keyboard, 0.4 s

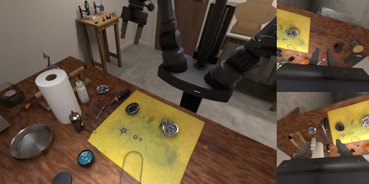R -41 301 666, -24 94 -25, 71 0 -70, 77. L 389 299 373, -15 94 -31, 91 0 -42, 22. Base. Camera 594, 0 69 73, 100 0 0

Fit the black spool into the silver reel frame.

B 48 54 0.0
